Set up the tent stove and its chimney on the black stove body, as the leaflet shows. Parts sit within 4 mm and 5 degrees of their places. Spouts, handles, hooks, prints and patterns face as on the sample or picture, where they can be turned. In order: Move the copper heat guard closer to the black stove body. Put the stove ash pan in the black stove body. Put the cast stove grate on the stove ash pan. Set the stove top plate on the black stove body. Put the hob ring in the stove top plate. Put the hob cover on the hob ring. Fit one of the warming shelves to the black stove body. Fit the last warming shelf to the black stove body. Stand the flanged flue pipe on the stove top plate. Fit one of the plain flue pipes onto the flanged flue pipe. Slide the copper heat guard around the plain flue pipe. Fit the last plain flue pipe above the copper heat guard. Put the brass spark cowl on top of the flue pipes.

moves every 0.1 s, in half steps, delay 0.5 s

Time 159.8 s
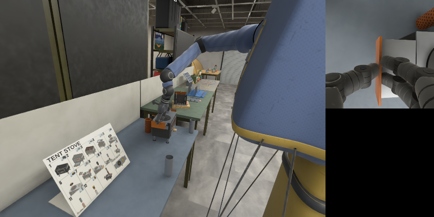C520 R499625518479595521531486594000t500490676i515509678m485510678e575484572

R500506498
R502506496
R502506496
hold
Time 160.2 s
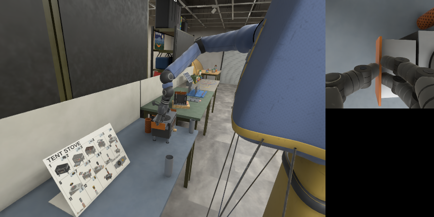C520 R499627518479595521531486594000t500490676i515509678m485510678e574486572

hold
hold
R500504498498500500500
R500512498
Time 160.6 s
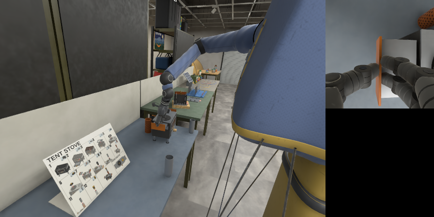C520 R499629518479595521531486594000t500490676i515509678m485510678e574487572

R502516500498502500500
R502514498498502500500
R502506498498500500500
hold
hold
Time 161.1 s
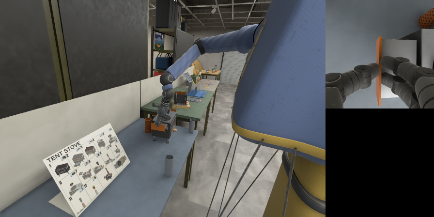C520 R499630518479596520531487594000t500490676i515509678m485510678e575488572

hold
R500498498t500517492i500484493m500484493
Rt500506498i500494498m500495498
Rt500499500i500501500m500501500
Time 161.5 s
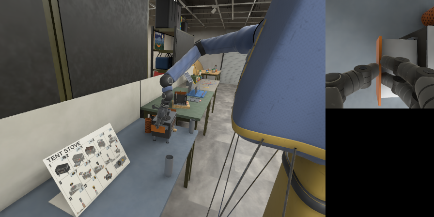C520 R499633518479596519532488594000t500489676i515509678m485510678e575490572

Rt500498500i500502500m500502500
Rt500497499i500503499m500503499
Rt500497499i500504499m500504499
Rt500487500i500513500m500512500
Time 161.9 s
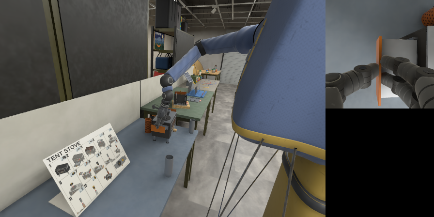C520 R499633518479596519532488594000t500489676i515509678m485510678e575490572

Rt500478501i500520501m500520501
Rt500474501i500526501m500525501
Rt500478500i500524500m500524500
hold
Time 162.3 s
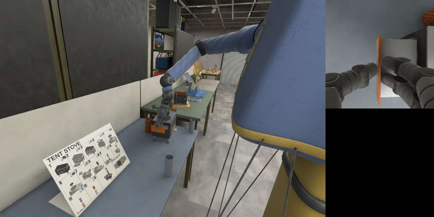C520 R499633518479596519532488594005t500485676i515512677m485513677e575490572

hold
hold
Rt500499500
Ri500501500
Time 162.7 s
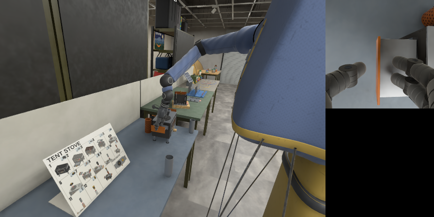C520 R499633518479596519532488594056t500459677i515537678m485537678e575490572

hold
R500494498
R500480498
R500462500
R497440516498502500500e525460512
R495426538
R487434575498504498500
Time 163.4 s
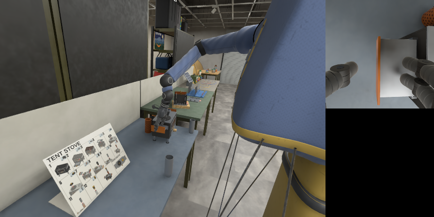C520 R499633518479596519532488594071t500453676i515546678m485546678e575490572

R481452605496504498500
R478470621494506498500
R479480627494506498500e559488514
R477490625496506500500e539492511
